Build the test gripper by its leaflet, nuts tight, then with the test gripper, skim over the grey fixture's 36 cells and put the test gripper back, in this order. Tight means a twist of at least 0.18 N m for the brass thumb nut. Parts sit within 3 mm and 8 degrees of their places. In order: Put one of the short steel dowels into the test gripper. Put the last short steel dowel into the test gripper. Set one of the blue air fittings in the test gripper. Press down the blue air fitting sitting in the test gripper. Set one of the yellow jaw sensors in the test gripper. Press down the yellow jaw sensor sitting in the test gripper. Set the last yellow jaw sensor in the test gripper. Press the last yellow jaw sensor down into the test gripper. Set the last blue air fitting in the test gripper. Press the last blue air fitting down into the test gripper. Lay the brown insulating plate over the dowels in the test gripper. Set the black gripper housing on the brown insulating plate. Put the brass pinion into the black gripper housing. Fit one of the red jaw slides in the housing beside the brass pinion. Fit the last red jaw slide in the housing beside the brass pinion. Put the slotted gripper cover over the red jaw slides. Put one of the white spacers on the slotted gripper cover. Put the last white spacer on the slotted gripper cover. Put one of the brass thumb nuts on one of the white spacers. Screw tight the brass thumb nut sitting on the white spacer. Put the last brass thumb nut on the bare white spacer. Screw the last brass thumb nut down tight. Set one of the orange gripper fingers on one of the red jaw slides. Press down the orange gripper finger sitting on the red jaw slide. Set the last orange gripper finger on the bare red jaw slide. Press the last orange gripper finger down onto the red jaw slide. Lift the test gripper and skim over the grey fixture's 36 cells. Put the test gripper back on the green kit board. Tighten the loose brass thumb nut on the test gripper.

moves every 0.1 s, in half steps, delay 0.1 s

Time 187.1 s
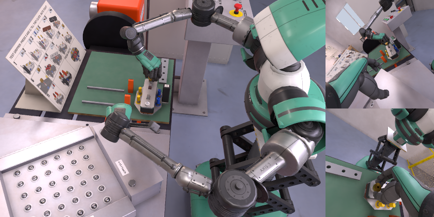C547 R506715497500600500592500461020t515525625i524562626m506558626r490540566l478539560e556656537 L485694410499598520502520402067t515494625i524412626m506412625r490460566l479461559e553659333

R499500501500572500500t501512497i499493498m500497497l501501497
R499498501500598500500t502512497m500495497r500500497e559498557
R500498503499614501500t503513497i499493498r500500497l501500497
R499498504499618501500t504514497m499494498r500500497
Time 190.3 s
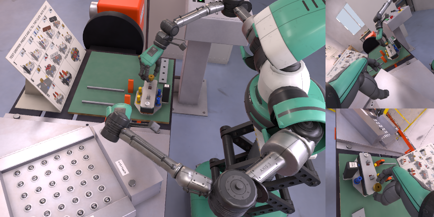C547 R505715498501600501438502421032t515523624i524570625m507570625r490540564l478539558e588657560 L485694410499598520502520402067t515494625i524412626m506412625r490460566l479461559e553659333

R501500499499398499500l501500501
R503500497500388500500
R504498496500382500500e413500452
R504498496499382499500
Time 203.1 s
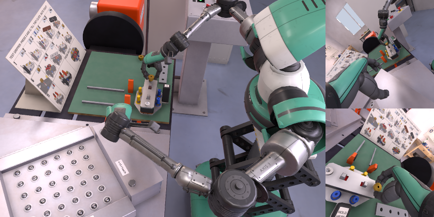C547 R505716499501600498411502545018t514527625i524561625m506560626r491541557l478541552e578656555 L485694410499598520502520402067t515494625i524412626m506412625r490460566l479461559e553659333

R500498500503544500500
Rt501499500i500502500m500501500
Rt501498500i500503500m500502499
Rt501496500i500505500m500505500
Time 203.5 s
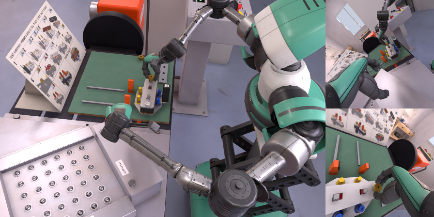C547 R506716499501600499426501567022t514525625i524563625m506562626r491540558l478540553e573655552 L485694410499598520502520402067t515494625i524412626m506412625r490460566l479461559e553659333

Rt500495499i500506500m500509499r500500502l501499502
Rt500498500m500507500r499501505l501498503
R501500499500498500500t500502500l500500505
R501500499500478500500r500500504
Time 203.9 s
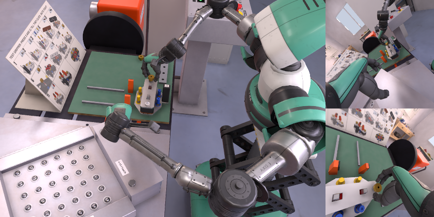C547 R505716499501600500425501567033t515521624i524569625m506570625r490540562l479538556e572655552 L485694410499598520502520402067t515494625i524412626m506412625r490460566l479461559e553659333

R500500500500452500500r500500502l500501503
R501500501500430500500r500500502
R501498501500416500500r500500502
R501498501499410501500m500499500
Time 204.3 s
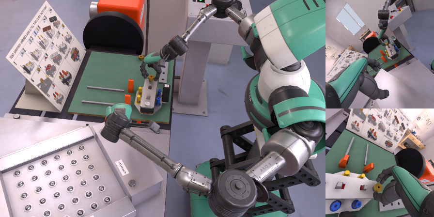C547 R505716499502600500406502533031t515524625i524569625m506570626r490540565l479539559e583656558 L485694410499598520502520402067t515494625i524412626m506412625r490460566l479461559e553659333

R500498500499410501500t500503500i500498500m500497500
R500498500499426501500t500505500i500495500m500494500
R499498501499446501500t500505500m500494500
R500498500499470501500t500505500i500495500m500494500
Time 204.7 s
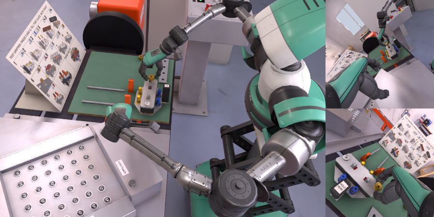C547 R506716498501600500403501475024t515527625i524566625m506566626r490540566l479539559e592658561 L485694410499598520502520402067t515494625i524412626m506412625r490460566l479461559e553659333

R500498500t500500499i500495500m500494500
R500500500497498500500i500495500m500494500
R500500500499502499500t500505499i499498500m500498499
R501500501500518500500t501517496i498494498m500494497r500500498l500500498
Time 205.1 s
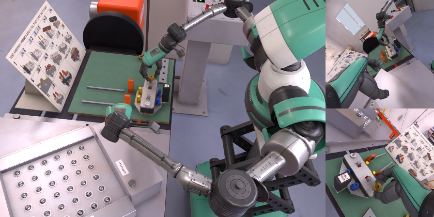C547 R505716499501600499406500466020t515527624i524562626m506561626r490540566l479539559e593658561 L485694410499598520502520402067t515494625i524412626m506412625r490460566l479461559e553659333

R503500500500538500500t503527492i498490496m499490495r500500497
R501500499501564499500t504529489i498487495m499487494l501500497e470490493
R499500499501586499500t504528489i498485494m499486493r500500497
R499498499500596500500r500500497l501501498
